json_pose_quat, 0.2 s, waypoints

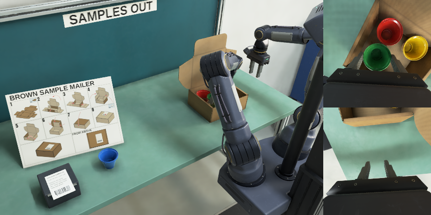R 440 -254 142, 0 0 -100, 100 -1 0, 40. L 426 22 90, 23 11 -97, 42 -91 0, 77. Base. Camera -478 917 923, 68 -44 -59, -53 -85 2
{"right": {"position": [0.440, -0.254, 0.142], "rotation": [0.000, -0.711, -0.704, 0.000], "gripper": 0.040}, "left": {"position": [0.426, 0.022, 0.090], "rotation": [0.028, -0.969, -0.211, -0.126], "gripper": 0.077}, "base": [0.000, 0.000, 0.000]}

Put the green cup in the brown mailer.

{"right": {"position": [0.441, -0.254, 0.142]}, "left": {"position": [0.426, 0.023, 0.065], "gripper": 0.091}}
